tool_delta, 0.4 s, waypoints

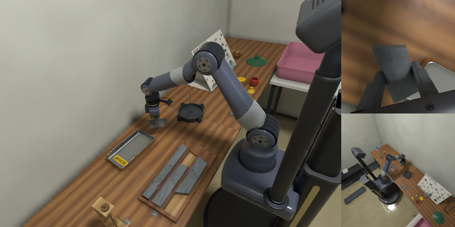R -148 772 858, 0 100 2, 9 2 -100, 44. Base. Camera 866, -6 64 76, 100 10 0

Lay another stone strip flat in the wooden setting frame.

R562603479506497449490 B500500500
